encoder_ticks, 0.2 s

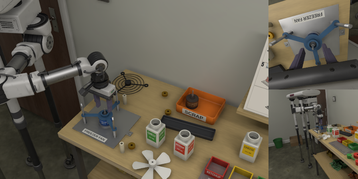R joints 95 94 -84 127 96 -92 -34, 565 -197 100, 0 0 -100, -92 40 0, 49. Torso joints 646. Base. Camera 883 -1124 998, -15 75 -64, 99 16 -5
3132,3113,1093,3497,3146,996,1658,49,646,0,0,2048

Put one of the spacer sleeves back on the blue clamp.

3099,3143,1126,3492,3190,988,1690,32,647,0,0,2048
